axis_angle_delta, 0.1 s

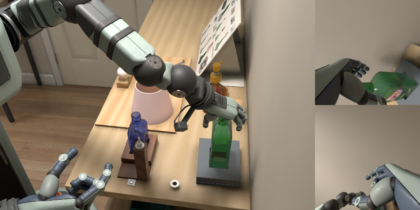R 567 -138 1164, -4 98 18, 99 6 -14, 32, tips 12 9 105, 13 70 105, 5 37 62, -8 34 56. L 670 224 968, -10 33 -94, -94 -34 -2, 69, tips 12 2 104, 18 -80 105, 3 -80 106, -10 -81 102. Base. Camera 829 -372 1545, -38 67 -64, 89 46 -5

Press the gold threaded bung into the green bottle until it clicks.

right position: 0.0 0.0 0.0; rotation: 0.20 0.98 0.02 0.1; gripper: 3.5; thumb: 0.0 -0.1 0.0; index: 0.0 0.2 0.0; middle: 0.0 0.0 0.0; ring: 0.0 0.0 0.0
left position: 0.0 -0.4 2.7; rotation: -0.10 -0.77 -0.62 0.8; gripper: 6.9; thumb: 0.0 0.0 0.0; index: 0.0 0.0 0.0; middle: 0.0 0.0 0.0; ring: 0.0 0.0 0.0
base: 0.0 0.0 0.0
